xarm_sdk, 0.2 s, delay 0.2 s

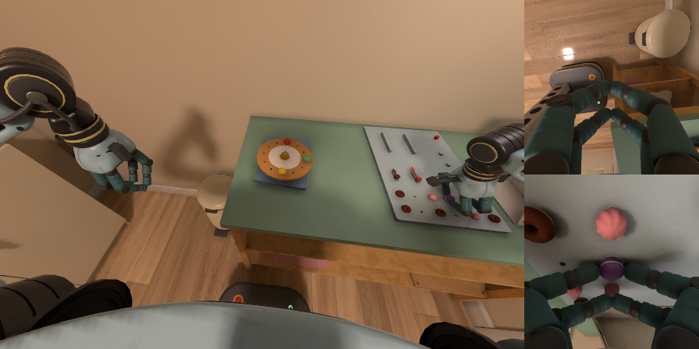R 425 -518 14, -1 -39 -92, 100 -2 0, 21, tips 19 -18 108, 19 19 108, -19 7 109, -19 -7 109. L 323 316 127, 0 -1 -100, 98 -17 1, 0, tips 18 5 130, 19 -8 130, -19 -7 130, -19 6 130. Base. Camera 126 8 455, 60 6 -80, 11 -99 0
right.set_servo_cartesian([424.5, -517.5, 13.6, -179.8, 22.9, 88.7])
right.set_gripper_position(160)
right.move_thumb(18.6, -18.2, 108.3)
right.move_index(18.6, 19.0, 108.2)
right.move_middle(-18.6, 6.9, 108.5)
right.move_ring(-18.6, -6.7, 108.6)
left.set_servo_cartesian([323.1, 315.6, 126.7, 179.7, 0.5, 80.0])
left.set_gripper_position(0)
left.move_thumb(18.5, 4.8, 130.1)
left.move_index(18.6, -8.3, 130.4)
left.move_middle(-18.6, -7.4, 130.5)
left.move_ring(-18.6, 5.8, 130.0)
base.move(0.0, 0.0, 0.0)

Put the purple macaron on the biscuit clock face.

right.set_servo_cartesian([424.8, -518.0, 17.4, -179.8, 23.0, 88.7])
right.set_gripper_position(129)
right.move_thumb(18.6, -16.8, 108.1)
right.move_index(18.6, 16.6, 107.9)
right.move_middle(-18.6, 5.6, 107.0)
right.move_ring(-18.6, -5.5, 107.1)
left.move_thumb(18.5, 2.4, 129.2)
left.move_index(18.6, -5.1, 128.7)
left.move_middle(-18.6, -3.7, 128.7)
left.move_ring(-18.6, 1.6, 128.9)
base.move(0.2, 0.2, 0.0)
